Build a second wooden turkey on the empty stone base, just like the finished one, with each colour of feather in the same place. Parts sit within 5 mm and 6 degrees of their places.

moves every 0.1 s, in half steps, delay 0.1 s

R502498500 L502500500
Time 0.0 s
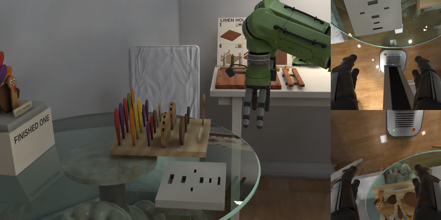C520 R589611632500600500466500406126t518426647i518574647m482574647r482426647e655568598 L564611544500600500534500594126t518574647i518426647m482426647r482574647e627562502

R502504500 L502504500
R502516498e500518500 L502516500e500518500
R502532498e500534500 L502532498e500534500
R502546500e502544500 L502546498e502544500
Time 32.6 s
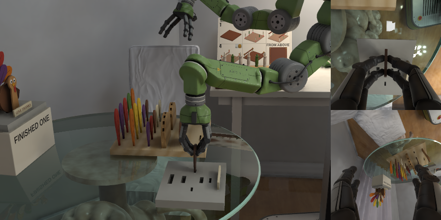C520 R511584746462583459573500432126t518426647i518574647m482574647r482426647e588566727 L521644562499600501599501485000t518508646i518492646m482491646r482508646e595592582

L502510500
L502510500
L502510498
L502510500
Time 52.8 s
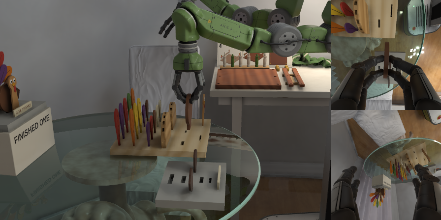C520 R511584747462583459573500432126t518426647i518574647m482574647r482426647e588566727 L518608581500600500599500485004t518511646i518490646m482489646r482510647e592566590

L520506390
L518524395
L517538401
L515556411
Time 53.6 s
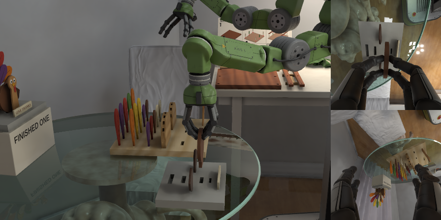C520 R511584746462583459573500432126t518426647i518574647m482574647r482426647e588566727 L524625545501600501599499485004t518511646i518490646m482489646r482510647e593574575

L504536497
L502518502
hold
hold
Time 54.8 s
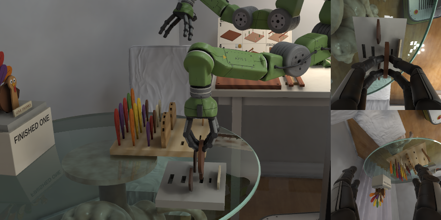C520 R511584746462583459573500432126t518426647i518574647m482574647r482426647e588566727 L524632544500600500599500486004t518511646i518490646m482489646r482510647e594578575

L502510500
L502510500
L502510500
L502510500
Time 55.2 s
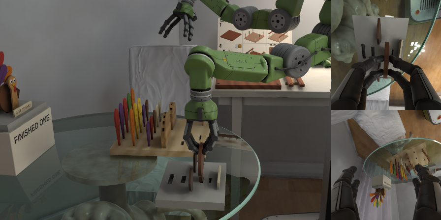C520 R511584746462583459573500432126t518426647i518574647m482574647r482426647e588566727 L524635544500600500599500487004t518511646i518490646m482489646r482510647e595579575

L502510500
L502510500
L502510500
L502510500
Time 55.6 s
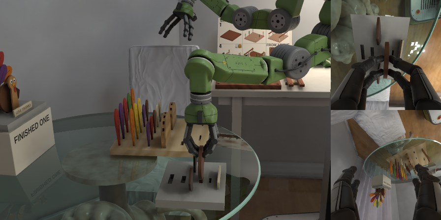C520 R511584746462583459573500432126t518426647i518574647m482574647r482426647e588566727 L524637544500600500599500487004t518511646i518490646m482489646r482510647e595580576

L502510498
L502508498
hold
hold
Lt500494497i500509496m500510496r500490495
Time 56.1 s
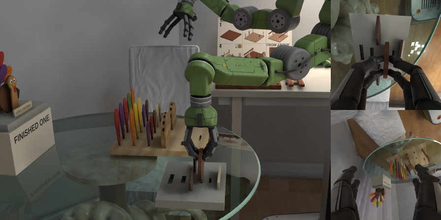C520 R511584747462583459573500432126t518426647i518574647m482574647r482426647e588566727 L524639544500600500599500487004t518511646i518490646m482489646r482510647e595581575

L502500500t500499500i500501500m500501500r500499500
Lt500501500i500499500m500499500r500501500
Lt500501500i500499500m500498500r500501500
Lt500502500i500498500m500498500r500502500
Lt500503500i500498500m500498500r500502500
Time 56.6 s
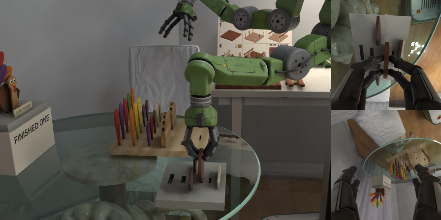C520 R511584747462583459573500432126t518426647i518574647m482574647r482426647e588566727 L524639544500600500599500487008t518513646i518488647m482487646r482512647e595581576

Lt500509500i500490500m500492500r500510500
L502496500m500492500
L502482500m500493500
L502466500
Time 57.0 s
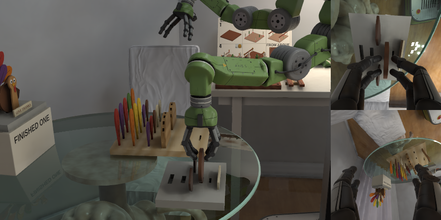C520 R511584746462583459573500432126t518426647i518574647m482574647r482426647e588566727 L524639544500600500599500487023t518520646i518481647m482481646r482519647e595581576

L501460506
L500462516i500499500
L497472537
L492482560
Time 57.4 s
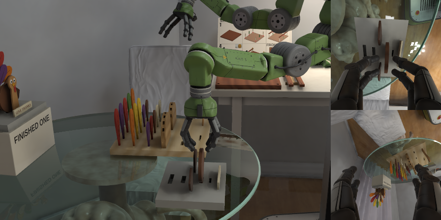C520 R511584746462583459573500432126t518426647i518574647m482574647r482426647e588566727 L524633545499600500599501487028t518522646i518478647m482478646r482522647e595578576

L488490580e496500531
L486492595e497502535
L486492605e495498537
L486494607502500498500e493496537
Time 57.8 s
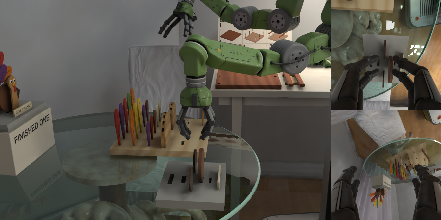C520 R511584746462583459573500432126t518426647i518574647m482574647r482426647e588566727 L522629559500600500599500487029t518522646i518477647m482478646r482522647e595577582

L486496607
L484496607502502500500
L484496607
L484496607
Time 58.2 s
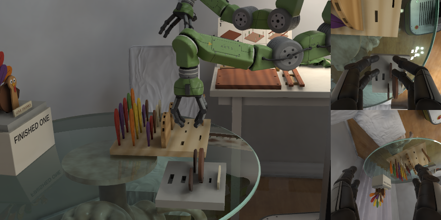C520 R511584747462583459573500432126t518426647i518574647m482574647r482426647e588566727 L517628585501600500599499487029t518522646i518477647m482478646r482522647e593576591

L486496609
L486496607
L486498607
L484498607502502500500
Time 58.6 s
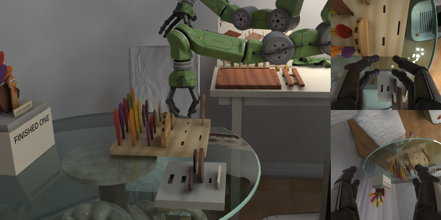C520 R511584747462583459573500432126t518426647i518574647m482574647r482426647e588566727 L514627608501600500599499486029t518522646i518477647m482478646r482522647e590573599

L484498607
L484500605
Re498498500 L486500605500500500500e463482553
L486500605
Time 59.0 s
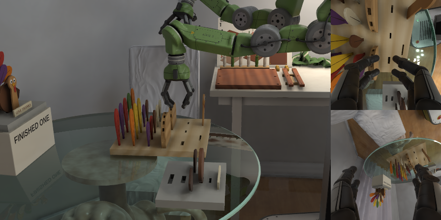C520 R511584747462583459573500432126t518426647i518574647m482574647r482426647e588566727 L509628632501600500599499486029t518522646i518477647m482478646r482522647e583569609

L485502603
L486504595
L490510578
L494514559502502502500
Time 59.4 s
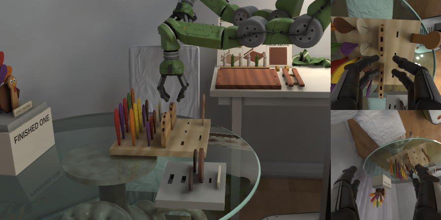C520 R511584747462583459573500432126t518426647i518574647m482574647r482426647e589566727 L506628651502600499599498486029t518522646i518477647m482478646r482522647e575563622

L496518533
L500520512
L500514502
L502504498
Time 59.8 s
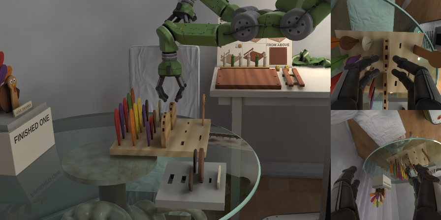C520 R511584747462583459573500432126t518426647i518574647m482574647r482426647e589566727 L504633663502600499599498485029t518522646i518477647m482478646r482522647e572560627

hold
hold
hold
hold
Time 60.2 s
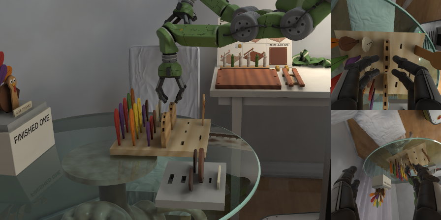C520 R511584747462583459573500432126t518426647i518574647m482574647r482426647e589566727 L504633663501600500599499485029t518522646i518477647m482478646r482522647e572560627

hold
L503498496
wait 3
L506506497
L508514497500500502500
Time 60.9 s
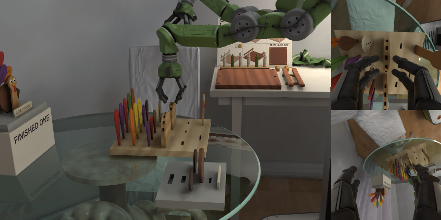C520 R511584747462583459573500432126t518426647i518574647m482574647r482426647e589566727 L504633663501600500599499485029t518522646i518477647m482478646r482522647e572560627

L506522497
L504526497502500502500
L504524497
L502518498
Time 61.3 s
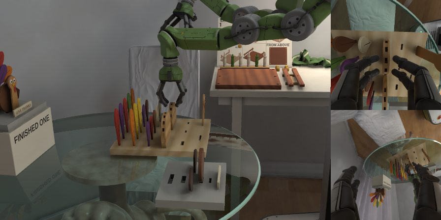C520 R511584747462583459573500432126t518426647i518574647m482574647r482426647e589566727 L505638663500600500599500485029t518522646i518477647m482478646r482522647e572563627

L502508498
hold
hold
Lt500498500i500503500m500502500r500496499
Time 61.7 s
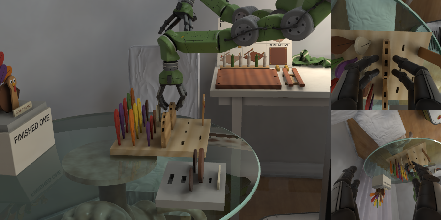C520 R511584747462583459573500432126t518426647i518574647m482574647r482426647e589566727 L505641663500600500599500485029t518522646i518477647m482478646r482522647e572564627

Lt500496500i500505500m500505500r500494499
Li500505500
Lt500496500i500505500m500505500r500496500
Lt500496500i500505500m500505500r500496500
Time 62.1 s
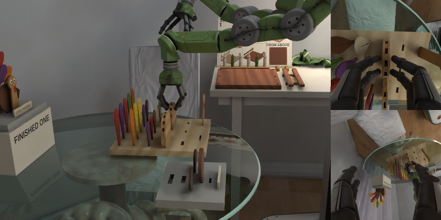C520 R511584747462583459573500432126t518426647i518574647m482574647r482426647e589566727 L505641663500600501599500485021t518519646i518481647m482481646r482517646e572564627

Lt500496500i500505500m500505500r500496500
Lt500496500i500505500m500505500r500496500
Lt500498499i500504498m500504498r500496498
Lt500493497i500512495m500511495r500489495
Lt500488495i500519491m500518492r500482492
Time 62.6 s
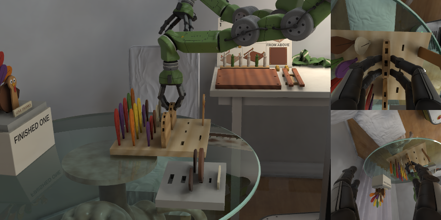C520 R511584747462583459573500432126t518426647i518574647m482574647r482426647e589566727 L505641663500600501599500485014t518515646i518486647m482485647r482515646e572564627

L504494497t500487494i500519491m500519491r500481491
L504478497m500518492r500481492
L502458498t500488495
L503438496
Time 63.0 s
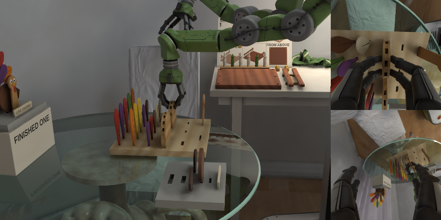C520 R511584747462583459573500432126t518426647i518574647m482574647r482426647e589566727 L505639663500600501599500485011t518514646i518487646m482486646r482514646e573563626

L505420489
L504410469e508478485
Re498500500 L505410449e509482475
L506422425
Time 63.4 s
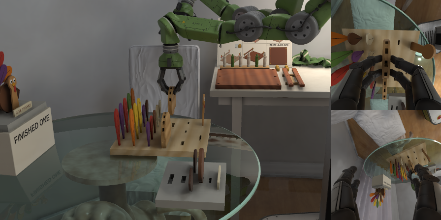C520 R511584747462583459573500432126t518426647i518574647m482574647r482426647e589565727 L505624660500600501599501485011t518514646i518487646m482486646r482514646e575560624

L508436406
L508456392
L507468388
L507480384
